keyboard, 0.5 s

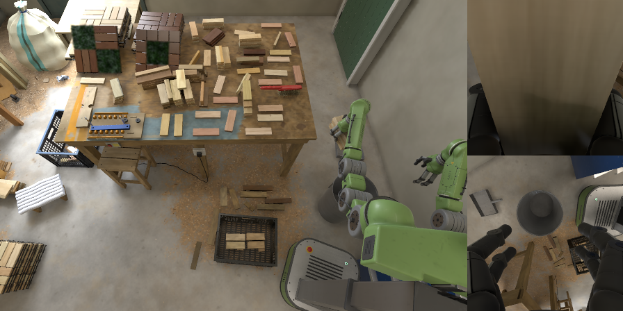R 962 1158 491, 0 100 0, -35 0 -94, 90, tips 18 -53 147, 18 53 147, -18 53 147, -18 -53 147. L 612 1192 731, 0 100 0, -97 0 -26, 43, tips 19 29 146, 18 -30 146, -18 -31 146, -18 29 146. Base. Camera 2091, 1 89 45, 100 -2 0

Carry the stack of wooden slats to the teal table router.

L> x15 B -20 -6 1.5
